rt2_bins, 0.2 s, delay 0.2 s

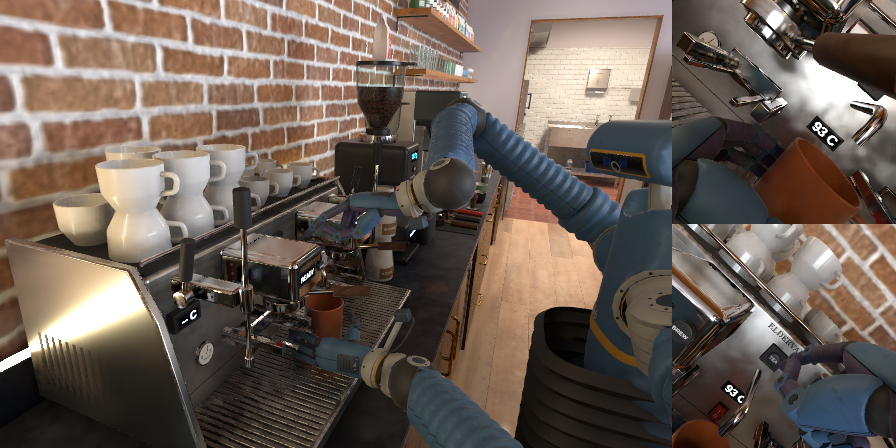R 606 317 196, 43 3 -90, 90 -2 43, 0, tips 35 90 107, 29 118 142, 6 31 68, -9 28 61. L 634 334 48, 61 -79 -5, -79 -61 0, 92, tips 15 13 142, 23 -93 142, 6 -96 142, -10 -96 137. Camera 322 1020 496, 38 -87 -31, -92 -40 2

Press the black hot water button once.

0 137 129 125 128 128 128 255 128 128 128 128 128 128 128 128 128 128 128 128 129 128 127 128 128 128 81 128 127 128 128 128 128 128 131 128 128 131 128
